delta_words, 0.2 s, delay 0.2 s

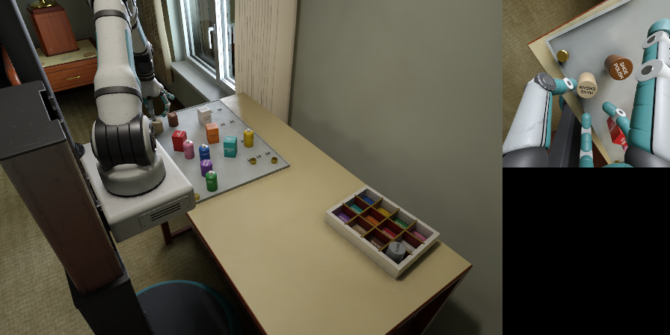R -389 699 1180, 1 100 0, 70 0 -71, 58, tips 0 -37 146, 112 -37 129, 22 30 146, -22 30 147, -111 -36 131. Base. Camera 799, 0 64 77, 100 0 0

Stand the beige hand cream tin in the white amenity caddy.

R right 2 down 1 near 1 tipaway 0 close 1t500500500i500500500m500499500r500500500l498499497 B500500500
